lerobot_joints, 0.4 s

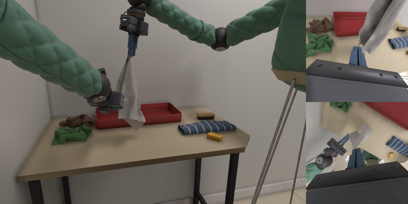R joints 68 10 -70 105 72 -99 75, 636 217 372, -1 18 -98, 22 -96 -18, 2. L joints 74 76 -113 122 2 -9 62, 633 311 173, 59 -59 -55, -73 -68 -6, 2. Torso joints 865. Base. Camera -55 697 417, 73 -62 -28, -65 -76 0
{"right_j1.pos": 67.9, "right_j2.pos": 9.7, "right_j3.pos": -70.2, "right_j4.pos": 104.7, "right_j5.pos": 72.1, "right_j6.pos": -99.1, "right_j7.pos": 75.2, "right_grip.pos": 2, "left_j1.pos": 73.9, "left_j2.pos": 75.5, "left_j3.pos": -113.1, "left_j4.pos": 122.2, "left_j5.pos": 1.6, "left_j6.pos": -9.4, "left_j7.pos": 62.3, "left_grip.pos": 2, "t1.pos": 865.1, "forward.pos": 0.0, "left.pos": 0.0, "turn_left.pos": 0.0}

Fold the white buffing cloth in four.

{"right_j1.pos": 67.7, "right_j2.pos": 10.9, "right_j3.pos": -70.4, "right_j4.pos": 107.6, "right_j5.pos": 73.4, "right_j6.pos": -99.9, "right_j7.pos": 73.4, "right_grip.pos": 0, "left_j1.pos": 91.8, "left_j2.pos": 74.2, "left_j3.pos": -131.1, "left_j4.pos": 123.4, "left_j5.pos": 18.2, "left_j6.pos": -8.5, "left_j7.pos": 44.9, "left_grip.pos": 0, "t1.pos": 865.7, "forward.pos": 0.0, "left.pos": 0.1, "turn_left.pos": 0.0}
